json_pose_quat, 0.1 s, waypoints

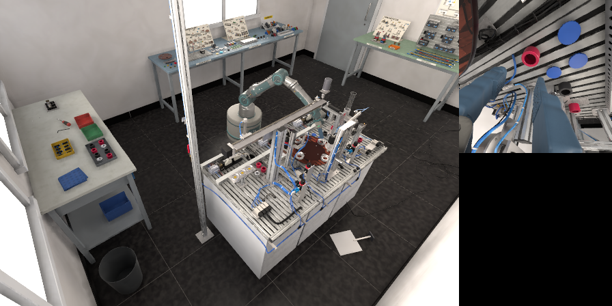R 692 263 894, 29 29 -91, -72 70 0, 51. Base. Camera 1568 -1380 2240, -58 45 -68, 61 79 0
{"arm": {"position": [0.692, 0.263, 0.894], "rotation": [0.192, -0.381, 0.901, 0.080], "gripper": 0.051}, "base": [0.000, 0.000, 0.000]}

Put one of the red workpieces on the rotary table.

{"arm": {"position": [0.689, 0.265, 0.861]}}
